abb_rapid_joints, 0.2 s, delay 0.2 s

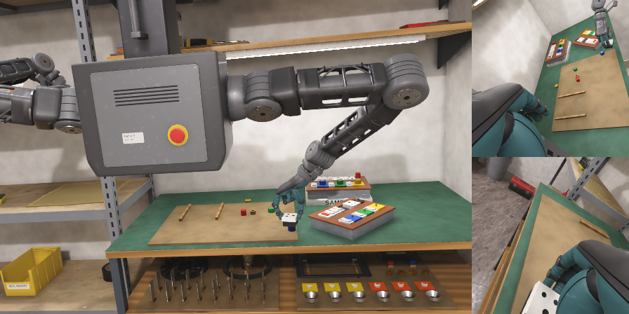R joints 47 98 -91 132 102 -29 -63, 266 -296 84, 0 0 -100, 25 97 0, 41, tips 15 17 125, 24 73 125, 6 73 125, -10 42 56. L joints 63 117 -46 127 136 -71 -46, 321 382 419, 1 1 -100, -51 86 0, 96, tips 15 12 123, 21 -106 124, 4 -106 125, -12 -107 122. Torso joints 468. Base. Camera -923 -302 538, 97 13 -21, 12 -99 -8
T_ROB_R: MoveAbsJ [47.2,97.9,-90.7,132.3,102.3,-29.1,-63.5], vmax, fine, tool0;
T_ROB_R: g_MoveTo 40.7;
T_ROB_R: Set_thumb [14.7,17.1,124.6];
T_ROB_R: Set_index [24.1,72.6,125.4];
T_ROB_R: Set_middle [6.4,72.9,125.5];
T_ROB_R: Set_ring [-10.0,41.9,56.1];
T_ROB_L: MoveAbsJ [63.1,116.6,-46.4,127.0,136.2,-70.5,-46.2], vmax, fine, tool0;
T_ROB_L: g_MoveTo 96.0;
T_ROB_L: Set_thumb [15.0,12.0,123.1];
T_ROB_L: Set_index [21.1,-105.7,124.2];
T_ROB_L: Set_middle [4.0,-106.2,125.3];
T_ROB_L: Set_ring [-12.4,-106.8,121.6];
Set_torso [467.5];
Set_base [0.0,0.0,0.0];

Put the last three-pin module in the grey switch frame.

T_ROB_R: MoveAbsJ [49.4,101.2,-94.5,133.9,88.2,-20.0,-38.1], vmax, fine, tool0;
T_ROB_R: g_MoveTo 25.2;
T_ROB_R: Set_thumb [16.8,39.1,119.8];
T_ROB_R: Set_index [22.9,62.0,123.2];
T_ROB_R: Set_middle [6.0,63.2,122.6];
T_ROB_R: Set_ring [-10.0,43.6,55.4];
T_ROB_L: MoveAbsJ [63.0,116.5,-46.4,127.0,136.2,-70.5,-46.1], vmax, fine, tool0;
T_ROB_L: Set_ring [-12.6,-106.9,121.5];
